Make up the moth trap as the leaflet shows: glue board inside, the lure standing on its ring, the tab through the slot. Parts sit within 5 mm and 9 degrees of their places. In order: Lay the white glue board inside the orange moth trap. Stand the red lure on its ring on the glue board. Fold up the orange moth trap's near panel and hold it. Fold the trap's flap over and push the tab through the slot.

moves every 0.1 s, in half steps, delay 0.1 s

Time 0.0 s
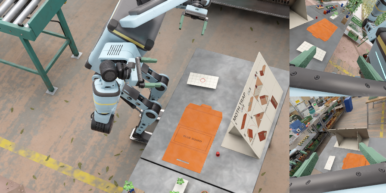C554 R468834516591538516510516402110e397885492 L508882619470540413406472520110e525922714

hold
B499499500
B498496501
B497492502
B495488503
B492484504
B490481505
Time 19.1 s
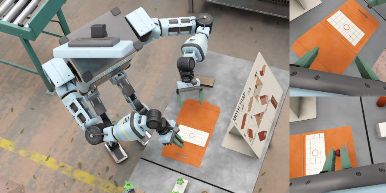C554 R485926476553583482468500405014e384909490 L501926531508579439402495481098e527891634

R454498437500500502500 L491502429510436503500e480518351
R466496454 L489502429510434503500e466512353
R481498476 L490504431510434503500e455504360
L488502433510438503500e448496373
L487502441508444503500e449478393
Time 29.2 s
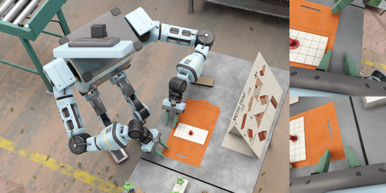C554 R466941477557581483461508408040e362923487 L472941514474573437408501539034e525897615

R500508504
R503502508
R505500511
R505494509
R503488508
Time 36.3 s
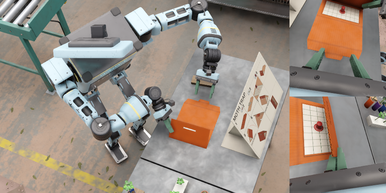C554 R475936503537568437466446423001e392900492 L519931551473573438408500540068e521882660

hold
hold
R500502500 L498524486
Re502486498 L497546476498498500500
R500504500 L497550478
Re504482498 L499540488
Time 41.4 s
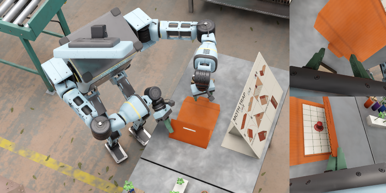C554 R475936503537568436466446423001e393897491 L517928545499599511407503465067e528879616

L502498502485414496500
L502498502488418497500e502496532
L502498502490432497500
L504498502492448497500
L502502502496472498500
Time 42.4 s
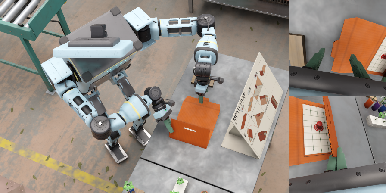C554 R475936503537568436466446423001e393896491 L518927546499600496461496408067e528880624

L493540489500502500500
L495534489
L494520487
L494508485
L494500485
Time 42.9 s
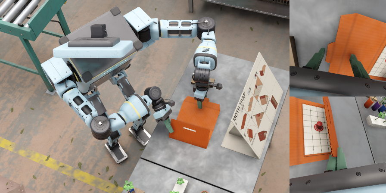C554 R475936503537568436466446423001e393896491 L516935542499600496460496408067e528882620

L492500485
L490500483
L492500483
L494506487
L497512492
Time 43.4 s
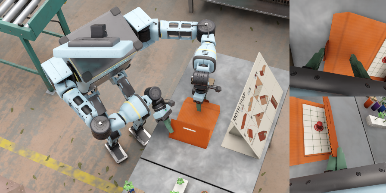C554 R475936503537568436466446423001e393896491 L515935539499600496460496408067e528883617

L497514494
L497514494
L495514495
L495512493
L495512493
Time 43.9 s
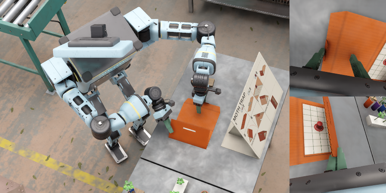C554 R475936503537568436466446423001e393896491 L515939538500600496460496408068e527884616

L495512493
L497514494
L498516496
L500512500500500500500
L500504502
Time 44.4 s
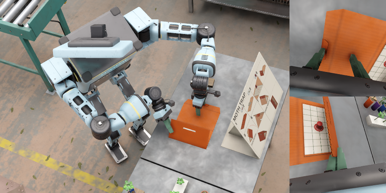C554 R475936503537568436466446423001e393896491 L514942536499600496460496408067e527885614

L503488508e503484508
L506468515e504478516
L511450521
L513448525
L514458531
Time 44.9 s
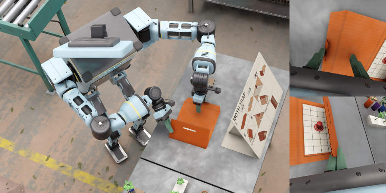C554 R475936503537568436466446423001e393896491 L515936539499600496460496408067e528882617

L514470531
L510486519
L503496506
hold
hold
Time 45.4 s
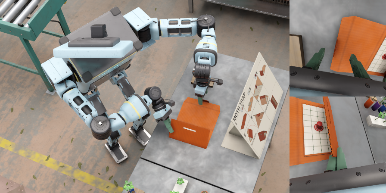C554 R475936503537568436466446423001e393896491 L517929545499600496460496408067e528880623

R500504502498500502500 L510504519498500500460
Re506486501 L521510540494500503500
R500504502498500502500 L524512549490500503500
L520512546492500503500
L513526527494500503500
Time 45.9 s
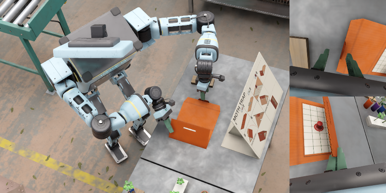C554 R475936503537567435467444424001e394894491 L521930552498600492460492409039e528880633

L505542507494500503500
L497550494
L494546487
L492528483
L492506481
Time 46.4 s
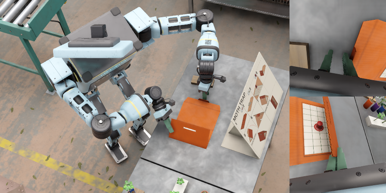C554 R475936503536567435467444424001e394894491 L522941554496599488460488409027e527884637

L494486485498500500500
L497472490496500502500
L495458489496500502500
L492446483496500502500e503476490
L486432469494500503500e503474475
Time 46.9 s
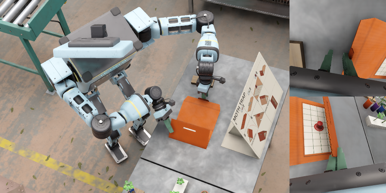C554 R475936503536567435467444424001e394895491 L520935550495599486461485409026e528882634

L481420456
R502504502502498500500 L473420443
L470430433
L467444425
L464456420502500498500
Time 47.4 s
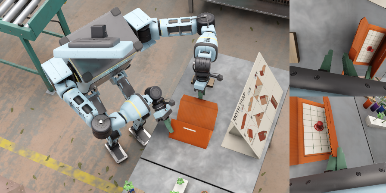C554 R475936503536567435467444424001e394895491 L514917539494599484461483410027e528877622

L464470416506500497500
L461484414508500497500
L464498418509500495500e466480399
L466508424511500495500
L469518429513500494500
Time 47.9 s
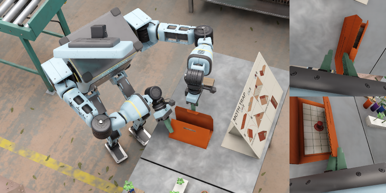C554 R475936503536567435467444424001e394894491 L505910516497599490460489409027e522871595

L472526437515500494500
L480526452509500495500
L488522469
L492522483
L495524489
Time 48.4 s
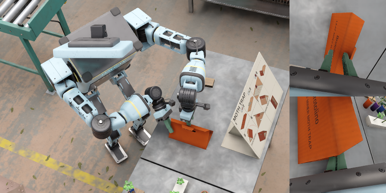C554 R475936503536567435466444424001e394894491 L499914502502600500460501408026e512871577

L497524492
L498524496
L498526498
L500528500
R500504504502496500500e498494496 L502524502
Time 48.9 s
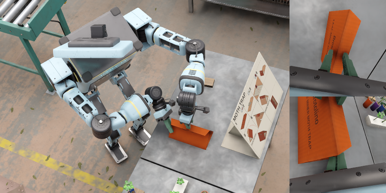C554 R475936503536567435466444424001e394894491 L498919500502600499460500408027e511874576

R500504502504496500500e495490495 L502520504
R500502500510498497500e489494489 L502516502
R500502498513498494500 L500514498
R500502500512498497500
hold
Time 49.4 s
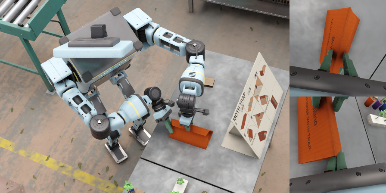C554 R475936502538570439465450421001e392893489 L498922500502600499460500408028e511875575

R500504502 L502508502
hold
L502508502500500502497
L502508504
L503508506500500500497
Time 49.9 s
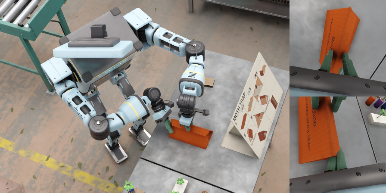C554 R475936502538570440465451420001e391893489 L498922500501600499460500408026e511875575

hold
L502508504500500500497
hold
L502508502500500502497
hold
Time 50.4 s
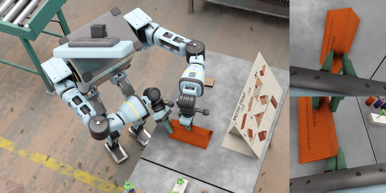C554 R475936502538570440465451420001e391893489 L498922500502600500460500408022e511875575

L502508502498500500497
hold
L502508500500500500497
L502508500500500500497
L502508500500500500497
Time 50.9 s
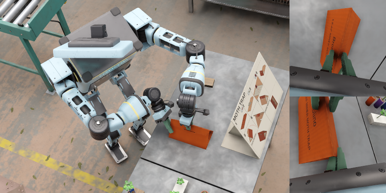C554 R475936502538570440465451420001e391893489 L498922500502600500460500409021e511875576

L502508500498498500521
hold
L502506502500500502500
hold
hold
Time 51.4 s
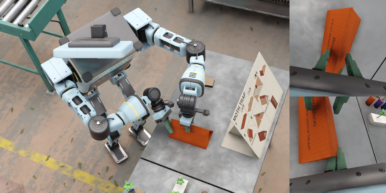C554 R475936502538570440465451420001e391893489 L498923500501600500460500408042e511875576

L500496500
L500492500
L500492500
hold
hold
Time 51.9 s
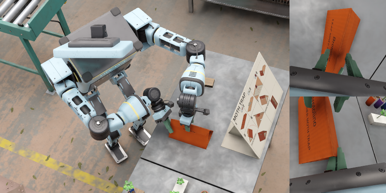C554 R475936502539570440465451420001e391893489 L498922501501600499460500408042e511875576

hold
R500504502502498500514 L502480500
R498504502 L502460502
R483498512e497482494 L508448517
R468486520e493468489 L517448536
R453474528507498495500e475476479 L525458555
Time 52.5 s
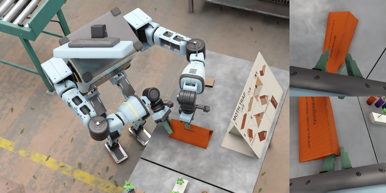C554 R473936503539571441465452420015e391892488 L499915502501600500460500408042e512871577

R443468531517498488500e456490469 L530472565
R441464525524498485500 L527482559500500500500
R450464516529500486500 L519486544
R469478508519500492500 L511494523
R490494501508500497500
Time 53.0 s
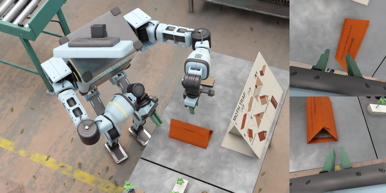C554 R459928510547575453463469413015e379889480 L505907517501600499460499408042e520868591

hold
R502500500 L500500500
hold
hold
hold
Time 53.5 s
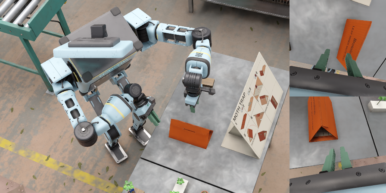C554 R458927510548576456462472412015e377889480 L506907518501600499460500408042e520868592

hold
hold
hold
hold
hold
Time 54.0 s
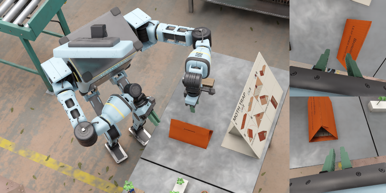C554 R458927510548576456462472412015e377889480 L505907518501600499460500408042e520868591

done
